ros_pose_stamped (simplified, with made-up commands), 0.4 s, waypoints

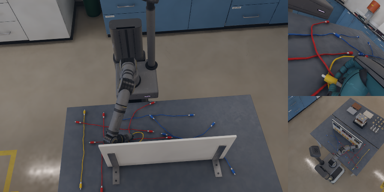R 475 -35 11, -14 -6 -99, -37 93 0, 4, tips 15 26 91, 15 50 92, 5 37 62. Base. Camera 1160 81 1574, -54 0 -84, 6 100 -3
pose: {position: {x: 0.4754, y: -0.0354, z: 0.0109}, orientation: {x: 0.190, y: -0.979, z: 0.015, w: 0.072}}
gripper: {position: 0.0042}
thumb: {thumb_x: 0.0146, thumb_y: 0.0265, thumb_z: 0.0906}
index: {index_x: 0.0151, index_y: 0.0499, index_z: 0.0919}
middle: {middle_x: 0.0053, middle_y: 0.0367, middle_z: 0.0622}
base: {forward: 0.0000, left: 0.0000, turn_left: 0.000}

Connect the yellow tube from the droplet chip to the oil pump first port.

pose: {position: {x: 0.4755, y: -0.0361, z: 0.0184}, orientation: {x: 0.190, y: -0.979, z: 0.015, w: 0.072}}
gripper: {position: 0.0000}
thumb: {thumb_x: 0.0166, thumb_y: 0.0415, thumb_z: 0.0826}
index: {index_x: 0.0191, index_y: 0.0339, index_z: 0.0829}
middle: {middle_x: 0.0054, middle_y: 0.0367, middle_z: 0.0569}
base: {forward: -0.0002, left: 0.0000, turn_left: 0.000}
